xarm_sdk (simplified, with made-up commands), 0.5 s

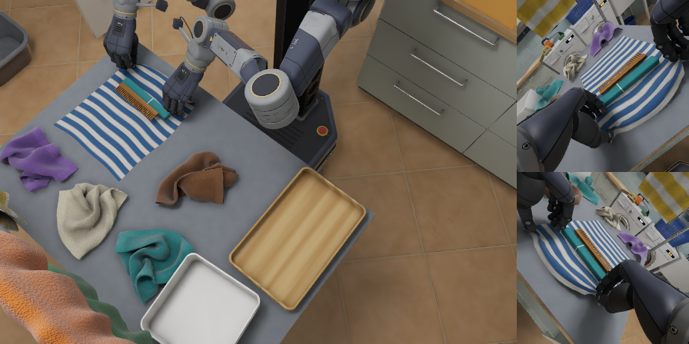R 382 -258 35, 5 1 -100, 95 31 5, 0, tips 15 41 123, 21 54 125, 4 53 125, -13 50 122, -27 51 110. L 389 -68 31, 3 -1 -100, -98 18 -3, 32, tips 15 -23 125, 21 -70 126, 4 -70 125, -13 -70 122, -27 -73 110. Base. Camera 766 494 1099, -30 -23 -93, -61 79 0
right.set_servo_cartesian([382.0, -258.3, 35.4, 177.2, 0.1, 108.0])
right.set_gripper_position(0)
right.move_thumb(15.1, 40.6, 123.0)
right.move_index(20.6, 54.0, 125.0)
right.move_middle(3.9, 53.5, 124.6)
right.move_ring(-12.6, 49.7, 121.8)
right.move_little(-27.5, 51.2, 109.7)
left.set_servo_cartesian([389.1, -68.4, 31.1, -178.4, -0.3, -100.2])
left.set_gripper_position(287)
left.move_thumb(14.9, -22.9, 124.7)
left.move_index(21.3, -70.3, 125.7)
left.move_middle(3.5, -70.3, 125.1)
left.move_ring(-13.0, -70.3, 122.0)
left.move_little(-27.3, -73.1, 109.5)
base.move(0.0, 0.0, 0.0)

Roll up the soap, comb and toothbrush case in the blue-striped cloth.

right.set_servo_cartesian([382.2, -258.2, 35.5, 177.2, 0.1, 108.0])
right.move_thumb(16.3, 46.2, 121.0)
right.move_index(21.0, 49.6, 123.7)
right.move_middle(4.0, 53.1, 124.1)
right.move_ring(-12.6, 49.9, 121.8)
right.move_little(-27.3, 51.9, 109.7)
left.set_servo_cartesian([388.8, -68.5, 22.9, -178.4, -0.3, -100.3])
left.move_thumb(15.1, -22.9, 124.8)
left.move_index(21.2, -70.1, 125.7)
left.move_middle(3.5, -70.4, 125.1)
left.move_ring(-12.9, -70.4, 121.9)
left.move_little(-27.1, -73.1, 109.5)
base.move(-0.1, 0.2, 0.0)
